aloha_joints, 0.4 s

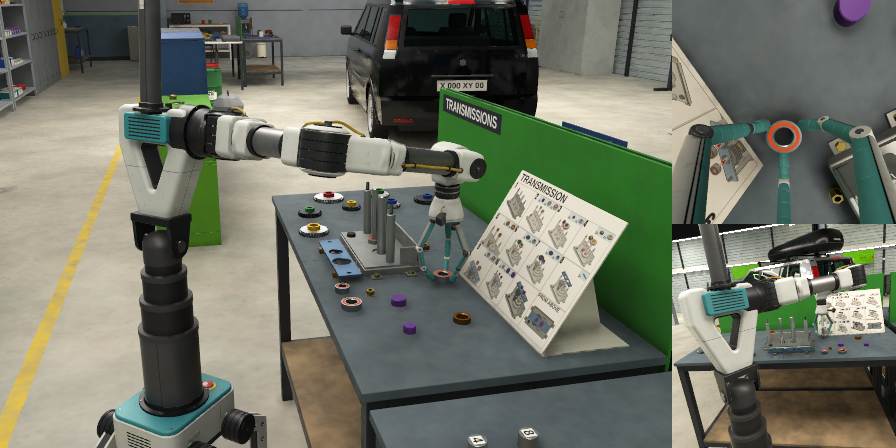R joints 84 119 -92 88 -84 79 78, 209 -716 18, 0 0 -100, 34 94 0, 41, tips 0 -27 198, 23 14 198, -23 13 198. Torso joints 283. Base. Camera -1268 -1204 665, 84 44 -32, 47 -88 0
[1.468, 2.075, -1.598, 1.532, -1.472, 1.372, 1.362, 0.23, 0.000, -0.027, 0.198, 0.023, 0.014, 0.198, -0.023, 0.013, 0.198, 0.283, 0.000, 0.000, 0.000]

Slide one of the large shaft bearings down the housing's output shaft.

[1.464, 2.101, -1.350, 1.654, -1.472, 1.606, 1.481, 0.15, 0.000, -0.011, 0.194, 0.002, 0.001, 0.192, -0.002, 0.002, 0.192, 0.284, 0.000, 0.000, 0.000]
